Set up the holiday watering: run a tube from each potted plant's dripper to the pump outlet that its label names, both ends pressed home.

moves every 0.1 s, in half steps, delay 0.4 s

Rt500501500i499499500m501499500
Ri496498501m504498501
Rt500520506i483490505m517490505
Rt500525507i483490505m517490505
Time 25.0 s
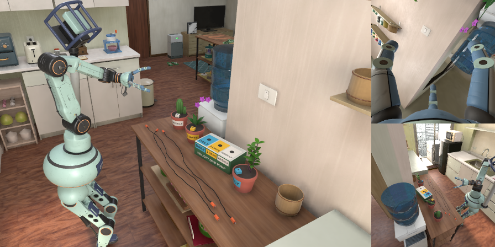C529 R447638635598508482518500598143t500418647i571541647m429541647e345596579

Rt500525506i483490504m517490504
Rt500529501i483490502m517490502
Rt500532497i483490501m517490501
Rt500532494i483490500m517490500
Rt500531490i483490499m517490499
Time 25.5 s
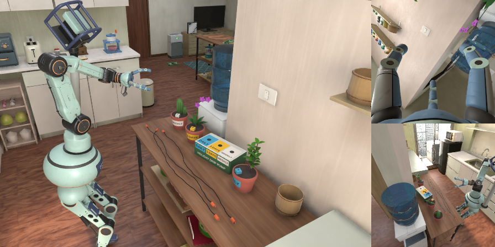C529 R447638635598508482518500598112t500438653i556532651m444532651e345596579

Rt500529486i483490497m517490497
Rt500527484i483491496m517491496
Rt500524481i487493496m513493496
Rt500520480i491495496m509495496
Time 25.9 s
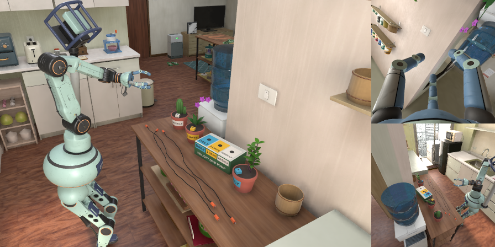C529 R447638635598508482518500598057t500476650i536521652m464521652e345596579

Rt500517482
Rt500514481 B501498505
Rt500510483 B504493517
Rt500506489 B508486533
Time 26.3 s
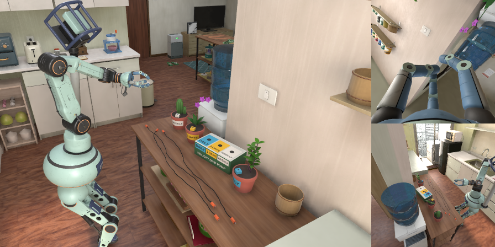C529 R447638635598508482518500598019t500510629i518511648m482511648e345596579

Rt500501494 B512480548
Rt500499497 B515475560
Rt500499497 B517473567
Rt500499496 B518472569
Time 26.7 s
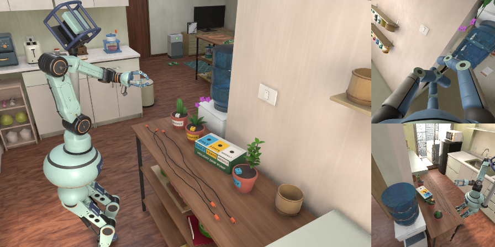C529 R447638637599507485515501599026t500527606i515509646m485509646e346596578

Rt500500496 B517473566
B515476558
Rt500500499 B511482546
B508487533
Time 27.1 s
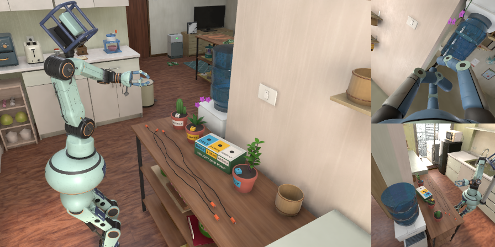C529 R447638643600508503497500600026t500527601i515509646m485509646e358596568

Rt500500501 B504494516
hold
Rt500501501
Rt500501502
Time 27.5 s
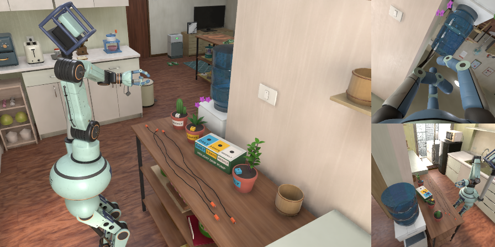C529 R447638648598508519481500598026t500527598i515509646m485509646e372596559

hold
Rt500500502
Rt500500502
hold
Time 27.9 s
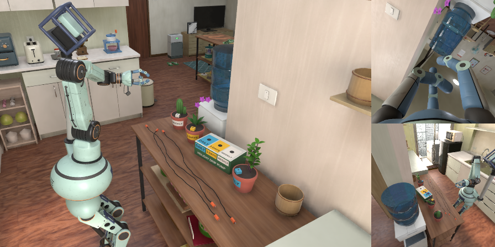C529 R446638649597507521479500598026t500528599i515509646m485509646e374596558

hold
hold
R513512492495502505500
R525526481490506510500
R537538471484510513500
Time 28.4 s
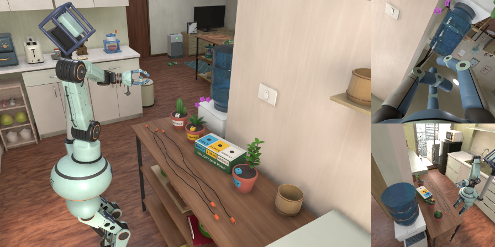C529 R447638649597508521479500598026t500528602i515509646m485509646e374596558

R546550461481512520500
R554560450478514524500
R555562442478514526500
R555564433481514528500
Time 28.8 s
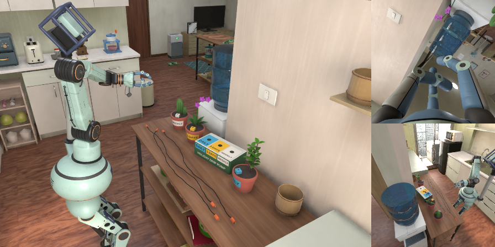C529 R450642646598513518482504598026t500528602i515509646m485509646e373596558

R552562430483514529500
R550560426485514529500
R549556424487512529500
R551552420490512526500
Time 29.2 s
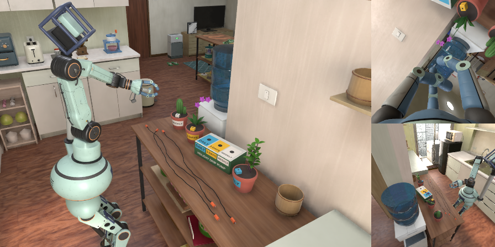C529 R462655635595532505489517598026t500528602i515509646m485509646e367595563

R550546416492512524500
R552538416491510520500
R554534413491508518500
R555530411489506516500
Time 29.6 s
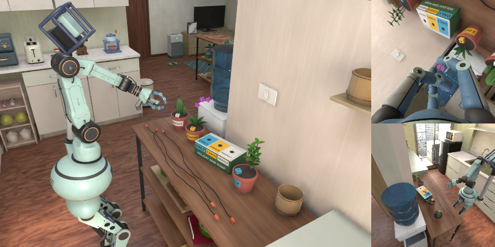C529 R471667620587549493493525597026t500528602i515509646m485509646e363594571

R557526411488504514500
R557522411488504510500
R558520413486504511500
R557520411484502511500
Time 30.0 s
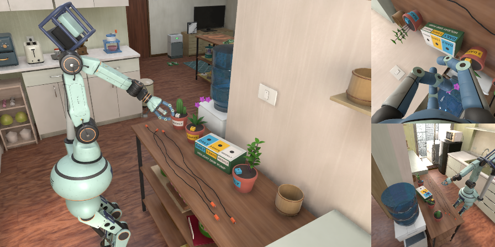C529 R484678599576562483496531595026t500528602i515509646m485509646e366593580

R557520411481500509500
R557520411479500510500
R560522412480500512500
R560526412480500512500
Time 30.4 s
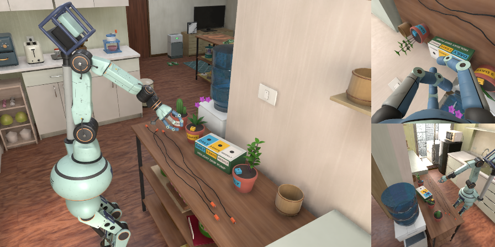C529 R497683579570567476495539592026t500528602i515509646m485509646e377594586

R558530415478498512500
R558532417478498514500
R558536417478498516500
R559542418478498516500
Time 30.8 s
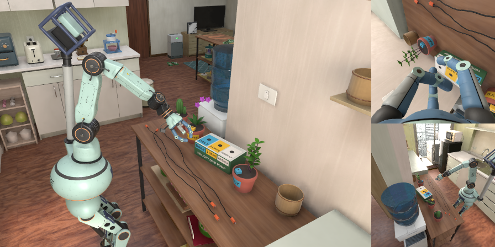C529 R509688560565569467490550586026t500528602i515509646m485509646e393597586

R559544420478498516500
R557546423480498516500
R556550427482496515500
R556556427482496515500
